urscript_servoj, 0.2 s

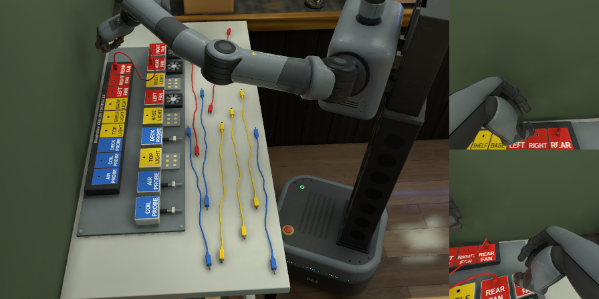R joints 109 48 -106 67 -75 43 -120, 720 -26 178, 5 38 -92, 98 -19 -2, 19, tips 17 29 124, 25 65 125, 6 64 124, -13 40 66. L joints 93 45 -75 52 -112 68 -97, 788 150 185, 25 -27 -93, -71 -71 1, 19, tips 17 -29 123, 25 -64 125, 6 -65 124, -13 -41 67. Torso joints 561. Base. Camera 30 1182 1040, 23 -63 -74, -94 -35 0
servoj([1.9011, 0.8316, -1.8439, 1.1666, -1.3069, 0.7463, -2.0909]) # right
rq_move(205) # right
set_thumb([0.017, 0.029, 0.124]) # right
set_index([0.025, 0.065, 0.125]) # right
set_middle([0.006, 0.064, 0.124]) # right
set_ring([-0.013, 0.040, 0.066]) # right
servoj([1.6285, 0.7837, -1.3124, 0.9070, -1.9610, 1.1904, -1.6919]) # left
rq_move(204) # left
set_thumb([0.017, -0.029, 0.123]) # left
set_index([0.025, -0.064, 0.125]) # left
set_middle([0.006, -0.065, 0.124]) # left
set_ring([-0.013, -0.041, 0.067]) # left
set_torso([0.561])
set_base([0.000, 0.000, 0.0000])

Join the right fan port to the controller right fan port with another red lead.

servoj([2.0125, 0.8242, -1.8920, 1.1687, -1.3357, 0.8474, -2.1615]) # right
set_ring([-0.013, 0.040, 0.067]) # right
servoj([1.7141, 0.8047, -1.3453, 0.9218, -1.9603, 1.3485, -1.8035]) # left
set_thumb([0.017, -0.028, 0.124]) # left
set_index([0.025, -0.064, 0.124]) # left
set_middle([0.006, -0.065, 0.125]) # left
set_ring([-0.013, -0.041, 0.066]) # left
set_base([0.000, 0.000, 0.0005])
